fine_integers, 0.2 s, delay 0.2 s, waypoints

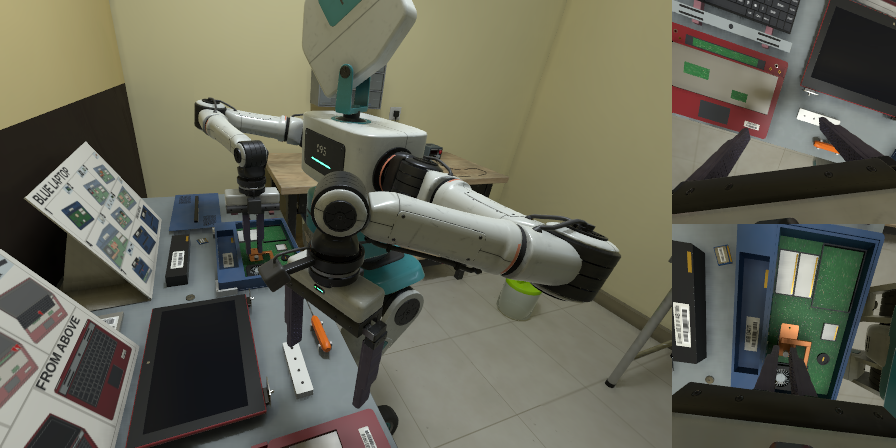R 312 -45 52, 0 0 -100, -98 18 0, 19. L 347 412 117, 0 0 -100, 28 -96 0, 128. Base. Camera 526 684 512, -49 -75 -45, -86 50 9
31218,-4518,5169,-20157,24066,-21,1853,34683,41245,11669,-31077,-4478,40,12800,0,0,0

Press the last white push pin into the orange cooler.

32265,-8545,6069,-20210,24105,12,2654,34606,41168,11716,-31068,-4476,37,12800,-4,1,-1
